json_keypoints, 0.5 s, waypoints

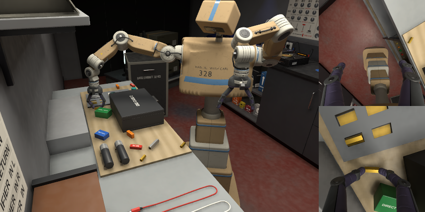R 118 -733 32, 1 0 -100, -15 99 0, 31, tips 0 -24 145, 0 23 146. L 405 59 228, 0 0 -100, 0 -100 0, 126, tips 0 75 146, 0 -74 147. Base. Camera 1357 -148 686, -89 -13 -45, -14 99 -1
{"right": {"points": [117.2, -733.1, 152.2, 121.6, -758.1, 32.2, 114.1, -708.0, 32.2], "thumb": [0.0, -24.0, 145.2], "index": [0.0, 23.2, 145.6]}, "left": {"points": [405.5, 58.7, 348.2, 405.2, -14.1, 228.0, 405.4, 132.0, 228.3], "thumb": [0.0, 74.6, 146.0], "index": [0.0, -74.0, 146.6]}, "base": [0.0, 0.0, 0.000]}

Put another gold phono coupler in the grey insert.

{"right": {"points": [81.6, -757.9, 182.1, 86.7, -775.0, 62.1, 77.2, -740.6, 62.1], "thumb": [0.0, -9.5, 140.3], "index": [0.0, 3.5, 138.6]}, "left": {"points": [405.7, 59.0, 348.1, 405.4, -13.9, 228.1, 405.5, 132.2, 228.2]}, "base": [-0.1, -0.3, 0.000]}
